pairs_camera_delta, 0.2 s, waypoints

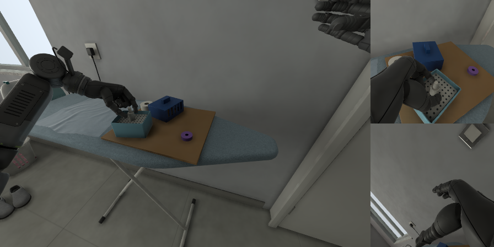R 242 -184 221, -92 -29 27, 39 -77 51, 96, tips 15 -12 123, 21 106 124, 4 106 125, -13 107 122, -28 104 102. L -186 -39 452, 58 80 11, -53 48 -69, 14, tips 15 -26 124, 15 -68 126, 7 -43 69, -10 -41 60, -22 -40 55. Camera 1177, -2 -83 -55

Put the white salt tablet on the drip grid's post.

R: position x=+0 y=+0 z=+0 rotation rx=+0.1 ry=+0.0 rz=+0.0 | L: position x=-1 y=-20 z=-11 rotation rx=+0.1 ry=+0.4 rz=+0.2 grip=+5 thumb thumb_x=+0 thumb_y=+5 thumb_z=+0 index index_x=+0 index_y=-5 index_z=+0 middle middle_x=+0 middle_y=+0 middle_z=+2 ring ring_x=+0 ring_y=+2 ring_z=+4 little little_x=+1 little_y=+1 little_z=+4
